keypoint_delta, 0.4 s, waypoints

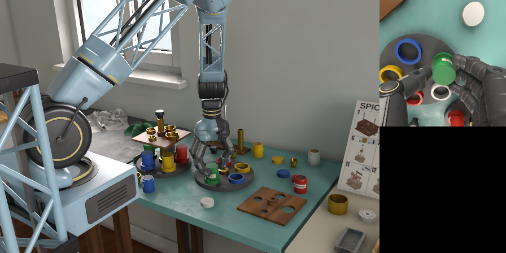R 43 636 1268, -2 100 -1, -96 -2 -28, 44, tips 0 -33 176, 30 25 177, 0 35 179, -30 24 177. Camera 713, -2 36 93, 100 5 0

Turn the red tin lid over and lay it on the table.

R500501500523500506477499493t500488500i500518501m500511499r500518501
